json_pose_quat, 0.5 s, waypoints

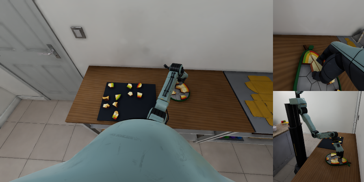R 704 -303 905, 0 1 -100, 58 -81 -1, 19, tips 20 30 148, 20 83 150, 8 54 75, -13 51 67. Base. Camera 101 4 1632, 55 4 -83, 7 -100 0
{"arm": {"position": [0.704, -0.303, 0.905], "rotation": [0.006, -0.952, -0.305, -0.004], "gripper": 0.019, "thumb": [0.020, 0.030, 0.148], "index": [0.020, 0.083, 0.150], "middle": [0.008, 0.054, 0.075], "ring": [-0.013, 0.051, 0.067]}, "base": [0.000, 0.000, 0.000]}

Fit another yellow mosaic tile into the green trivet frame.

{"arm": {"position": [0.706, -0.317, 0.896], "rotation": [-0.001, -0.964, -0.268, 0.002], "gripper": 0.004, "thumb": [0.021, 0.042, 0.146], "index": [0.022, 0.071, 0.148]}}
